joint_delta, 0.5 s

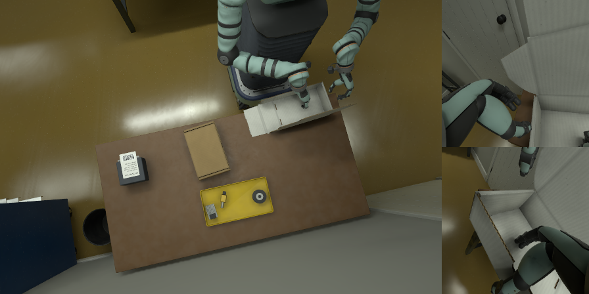R joints 30 16 -46 104 47 -100 66, 394 -5 744, -21 -2 -98, 89 40 -20, 75, tips 13 -2 103, 18 86 105, 4 85 105. L joints 21 19 -33 124 36 -123 133, 439 116 833, 21 -35 -91, -74 -67 8, 31, tips 13 -17 104, 18 -61 105, 4 -61 105. Torso joints 236. Base. Camera 706 -438 1975, -13 3 -99, 22 97 0

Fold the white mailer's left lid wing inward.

R502499501480517508489501t499500500m502504501 L452746526523497979306501t500501500i500500500m500499500 B500500500
